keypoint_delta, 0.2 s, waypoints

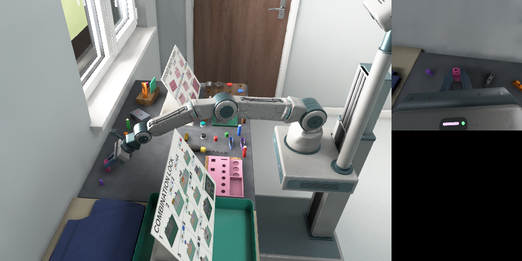R -386 960 1005, -74 66 -10, -14 0 99, 16. Base. Camera 1005, 0 61 79, 100 0 0

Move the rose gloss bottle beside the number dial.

R500487500498500516502500484 B500500500
